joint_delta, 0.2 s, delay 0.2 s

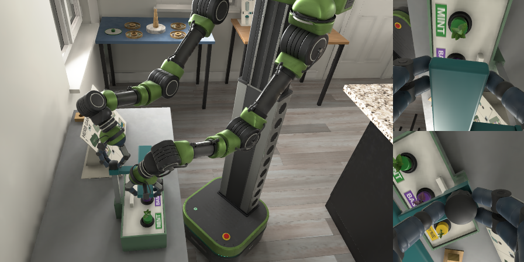R joints -6 43 65 43 -113 75, 697 -73 1103, 15 10 -98, 55 -83 0, 28, tips 0 -22 145, 12 22 147, -12 23 146. L joints -6 32 78 28 -79 156, 674 82 1064, -13 -17 -98, 80 -59 0, 50, tips 0 33 145, 12 -33 146, -12 -34 146. Torso joints 763. Base. Camera 1056 655 1916, -56 -52 -64, -72 70 6

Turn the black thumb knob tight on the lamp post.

R499490519501524543482t500512496i500490497m500490497 L500499501500500500485t500487497i500512497m500512498 B500500500
